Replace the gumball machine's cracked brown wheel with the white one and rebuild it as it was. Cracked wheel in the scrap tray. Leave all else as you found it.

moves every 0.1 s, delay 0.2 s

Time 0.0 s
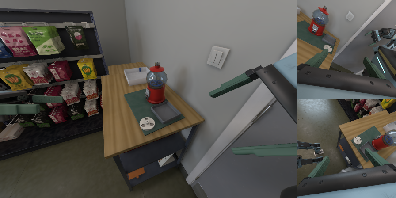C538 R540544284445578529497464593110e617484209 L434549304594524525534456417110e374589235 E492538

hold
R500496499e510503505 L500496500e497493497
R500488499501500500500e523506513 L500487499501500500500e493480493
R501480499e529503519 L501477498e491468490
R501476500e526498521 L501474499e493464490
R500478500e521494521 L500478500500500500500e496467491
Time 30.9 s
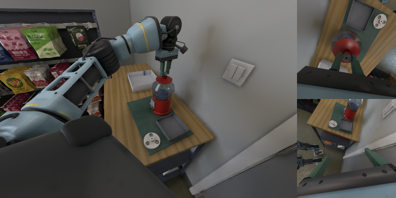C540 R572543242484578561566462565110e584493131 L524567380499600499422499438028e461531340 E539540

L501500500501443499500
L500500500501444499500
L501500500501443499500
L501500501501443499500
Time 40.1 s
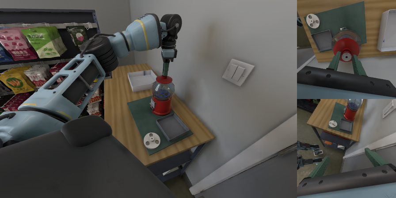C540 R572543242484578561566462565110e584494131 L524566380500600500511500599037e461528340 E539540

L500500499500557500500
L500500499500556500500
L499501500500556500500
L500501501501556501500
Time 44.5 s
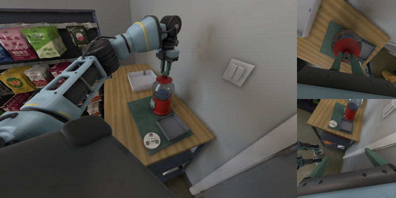C540 R572543242484578561566462565110e584493131 L524567379500600499570499429028e462530340 E539540

L500500501501443500500
L500500501501444500500
L500500501501444500500
L500500501501443500500
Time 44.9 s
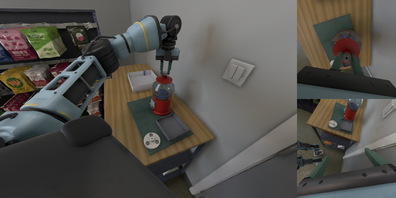C540 R572543242484578561566462565110e584494131 L524567379500600499600500504028e461530340 E539540

L500500501501443500500
L500500501501444500500e498497499
L500500501501444500500
L500499500500446500500
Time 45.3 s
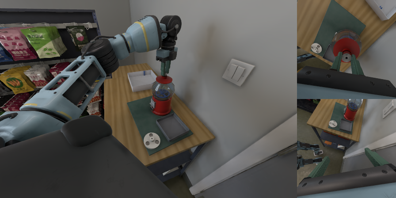C540 R572543242484578561566462565110e584494131 L524567380500600500564500577028e461530340 E539540

L500498500500453499500
L500497500500462499500
L500498500500479500500
L500499500500492500500
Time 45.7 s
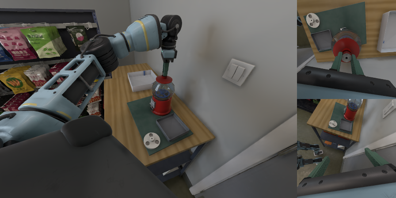C540 R572543241484578561566462565110e584494131 L524566380500600501491499600028e461528340 E539540

L500500500500499500500
hold
L500500500500500500490
L500497500
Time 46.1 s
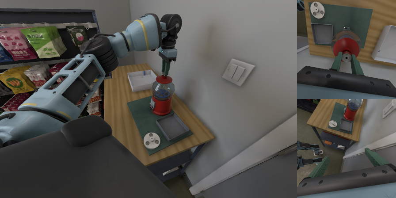C540 R572543241484578561566462565110e584494131 L524566380500600501472499596028e461528340 E539540

L500494500
L500488499
L500485499
L500486500
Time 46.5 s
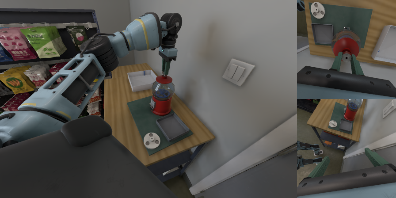C540 R572543241484578561566462565110e584494131 L524564380500600501472499596027e461528339 E539540

L500491500
hold
L500499500
hold
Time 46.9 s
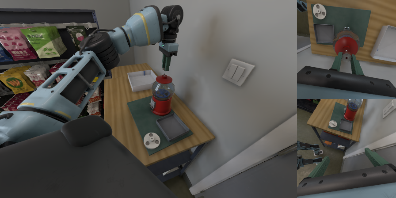C540 R572543241484578561566462565110e584494131 L524559380500600501472499596027e463525339 E539540

hold
L495499501500502500500
L489499502500504500500
Re500500499 L479500503500508500500e479494502
L471503504500512500500e470493502
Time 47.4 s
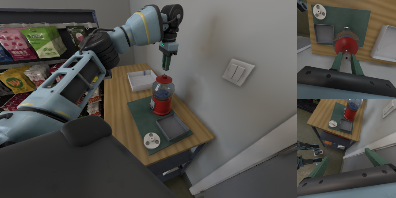C540 R572543241484578561566462565110e584493131 L524559380500600501473499596027e462525339 E539540

L466507505500514500500
L464514505499516500500
L466523505499518501500
L470529505500518500500
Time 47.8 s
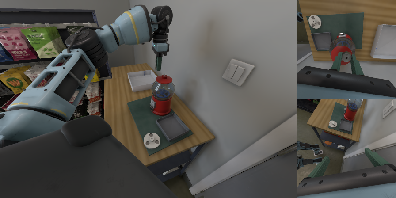C540 R572543242484578561566462565110e584494131 L512560381500600501489499599027e450524340 E539540

L475536505500517500500
L477540504500518500500
L478542504500518501500
L478543504500518500500
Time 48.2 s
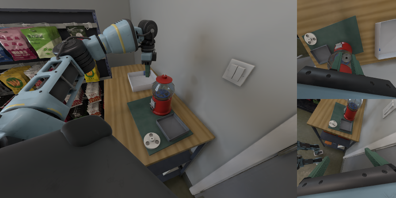C540 R572543242484578561566462565110e584494131 L499573383500600500515500599027e436531341 E539540

L478544504500517500500
L478544503500517500500
L478543503500518500500
L478543504500518500500
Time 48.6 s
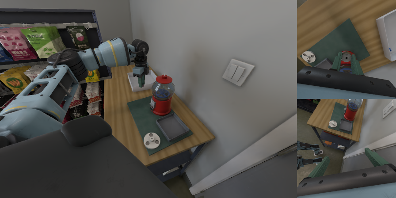C540 R572543242484578561566462565110e584494131 L489591385500600500541500591027e427540341 E539540

L479543504500517500500
L479543504500517500500
L482543503500515500500
L487542502501511500500
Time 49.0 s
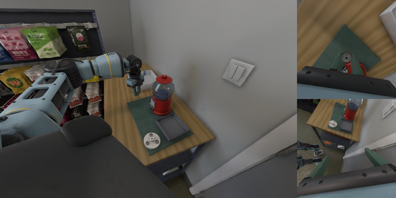C540 R572543242484578561566462565110e584494131 L480610386500600500564500577027e420547339 E539540

L494536501
L499526500
L501516500500500500500
L500511500
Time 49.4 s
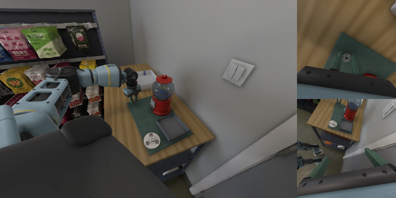C540 R572543242484578561566462565110e584493131 L474628387500600500575500566027e418553338 E539540

hold
hold
L500500500
hold
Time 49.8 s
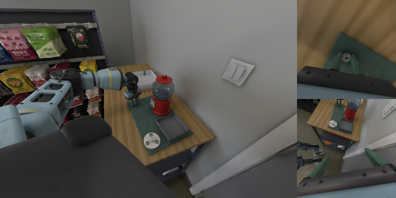C540 R572543242484578561566462565110e584494131 L474633387500600500575500566027e419555338 E539540

L500500500500500500521
hold
hold
hold
hold
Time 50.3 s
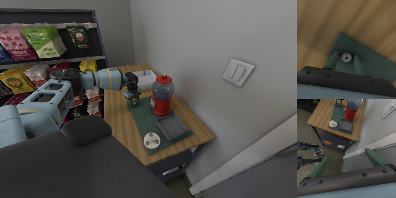C540 R572543242484578561566462565110e584493131 L474633387500600500575500566048e419555338 E539540

hold
L500495500
L500488500500501500509
L501476500501502500500
L503467499502505500500e495486499
L507463498503510500500
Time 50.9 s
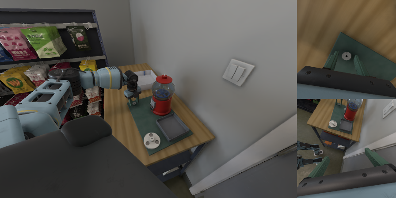C540 R572543242484578561566462565110e584493131 L474629387500600500576500565048e418554338 E539540

L510464497505514500500
L512465498506516500500
L512467498506517500500
L513468497506517500500
